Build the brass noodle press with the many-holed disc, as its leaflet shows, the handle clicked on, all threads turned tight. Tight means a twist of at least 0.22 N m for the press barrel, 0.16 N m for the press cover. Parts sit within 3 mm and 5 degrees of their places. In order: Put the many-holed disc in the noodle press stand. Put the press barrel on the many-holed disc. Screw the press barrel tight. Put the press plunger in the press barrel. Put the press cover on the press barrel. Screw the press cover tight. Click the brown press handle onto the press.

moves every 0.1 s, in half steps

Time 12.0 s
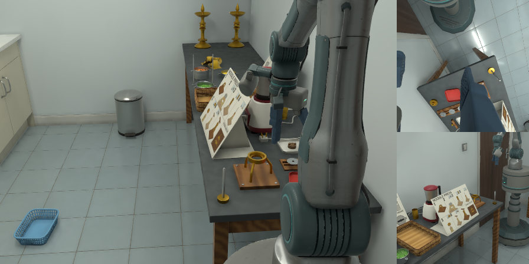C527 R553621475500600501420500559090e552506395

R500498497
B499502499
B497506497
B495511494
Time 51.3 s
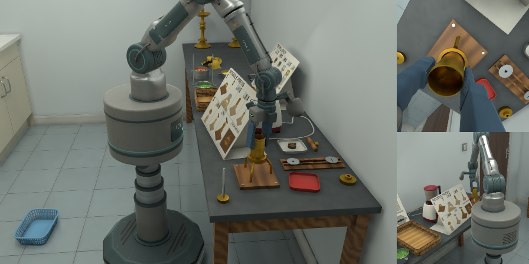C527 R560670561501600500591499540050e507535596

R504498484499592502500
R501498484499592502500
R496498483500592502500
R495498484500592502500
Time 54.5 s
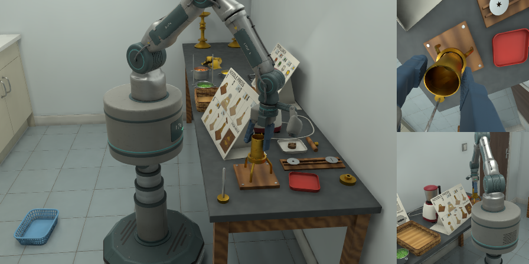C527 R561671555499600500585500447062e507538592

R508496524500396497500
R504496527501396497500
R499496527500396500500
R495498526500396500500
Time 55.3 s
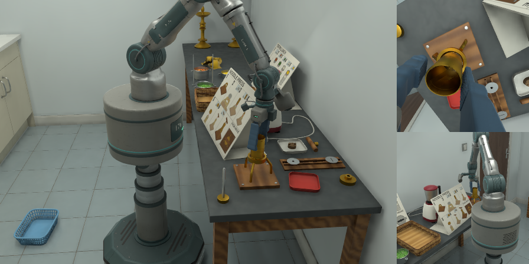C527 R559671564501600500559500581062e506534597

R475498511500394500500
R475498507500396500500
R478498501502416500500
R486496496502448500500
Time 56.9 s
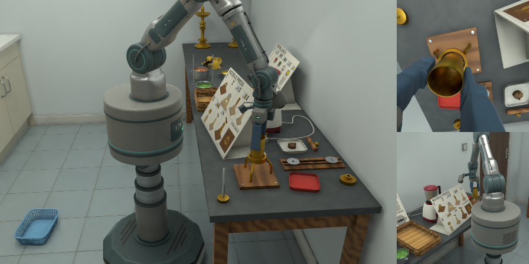C527 R558671564500600500548500588050e506534597

R517498488498600501500
R514498485498600501500
R510498482499600501500
R506498480499600502500
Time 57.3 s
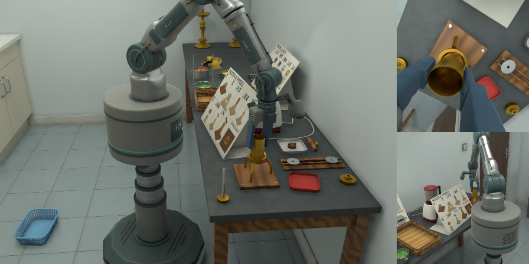C527 R561671560501600500595499530050e507536595

R502498479499598502500
R498498479500598502500
R494498480500598502500
R491498481500598502500
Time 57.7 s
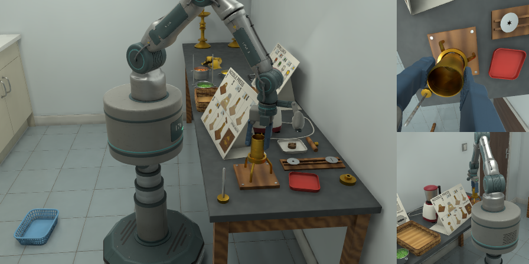C527 R560671556501600500590499457050e507537593

R487498483501600504500
R484498486502600503500
R483498491501592504500
R485498494502580504500
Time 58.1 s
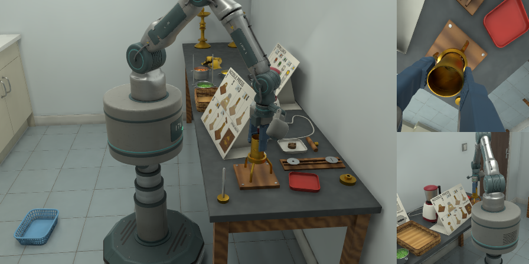C527 R557671553501600499539499408050e505537591

R486498497503566504500
R488498498501554503500
R490498500502546502500
R492498501502540502500
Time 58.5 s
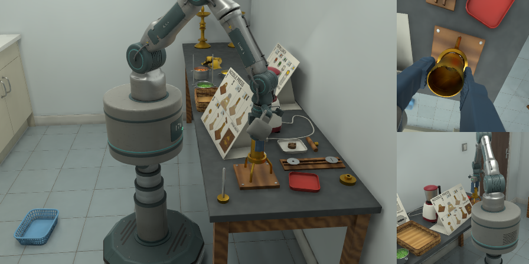C527 R555671552501600499502499400050e504536591

R492498502502538502500
R492498502502538502500
R490498503502532502500
hold
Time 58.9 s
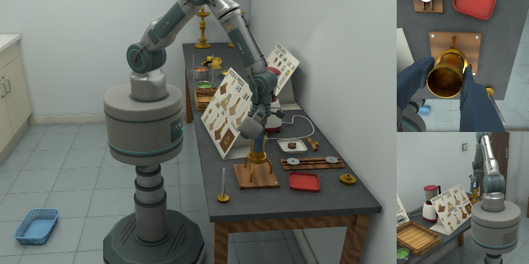C527 R554671552500600499482499402051e504535591

hold
hold
R495498503502516500500
R493498504502528500500
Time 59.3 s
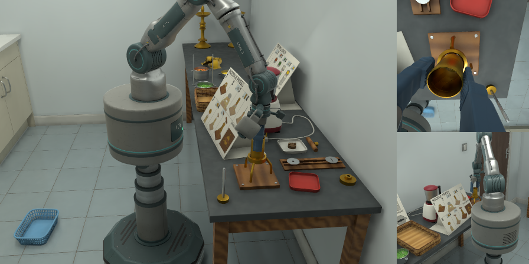C527 R553671552500600499473499404051e504535591

R493498504502522500500
hold
hold
R495498504502516499500
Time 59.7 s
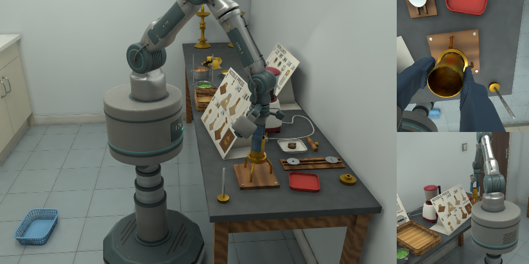C527 R553671552500600499467499405050e503535591

R493498505502528499500
R493498505502524499500
R493498505
hold
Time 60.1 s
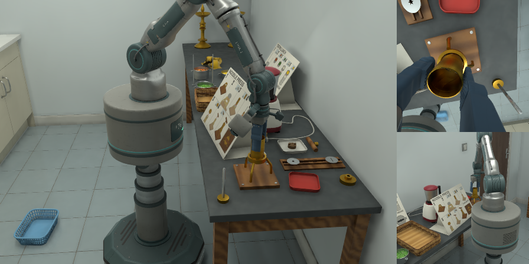C527 R553671552500600499458499409051e503535591

hold
R495498504503504501512
hold
hold
hold
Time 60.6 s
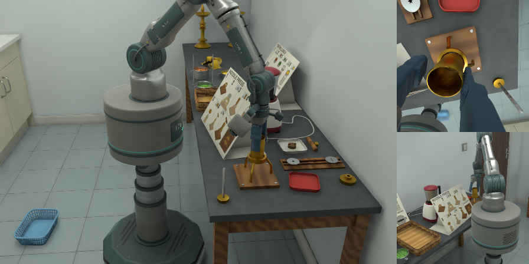C527 R552671553500600499457499410063e503535591

R499498503502502499500
hold
R498482501
R496454497
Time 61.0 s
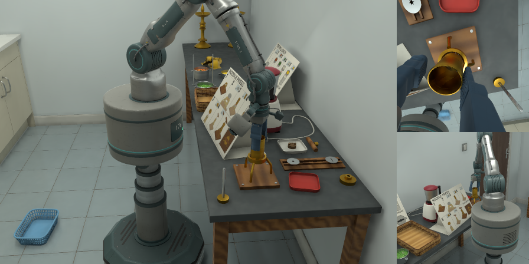C527 R552670552500600500456500410063e502534591

R496432493500486500500
R496426487500462500500
R493440479500434500463
R488464470500412500500
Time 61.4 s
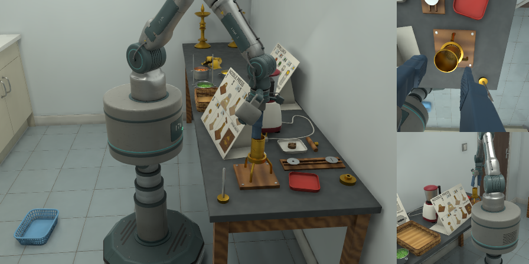C527 R551655548500600500491500400058e496528594

R483482464500402500500
R478490466500398500500
R478492469500396498500
R477494473501396498500
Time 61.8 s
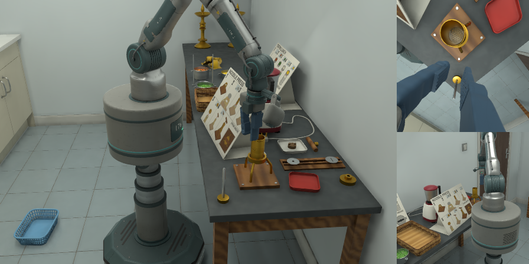C527 R546653541500600500564500423026e494528591

R474498475501398498500
R471500476499398499500
R467502479499398498500
R464502480499398498500
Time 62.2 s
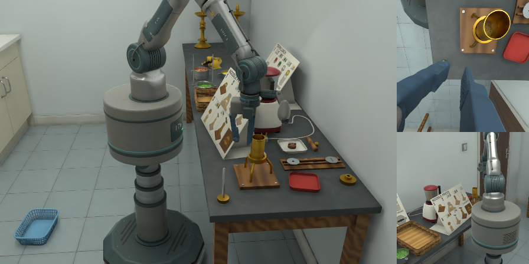C527 R540654535500600500600500490026e491528588

R461504479500396498500
R458506478500396500500
R455510479500398500500
R455512477500400500500
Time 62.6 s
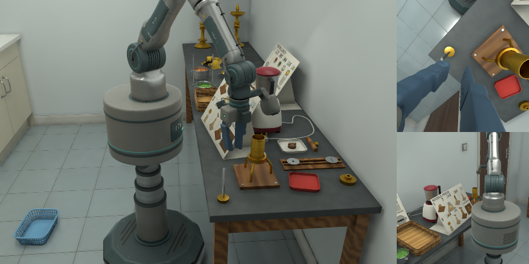C527 R531656530500600500577500563026e487528585

R455516477500400500500
R456522479500404500500
R464528486500424500500
R480530496500454500500
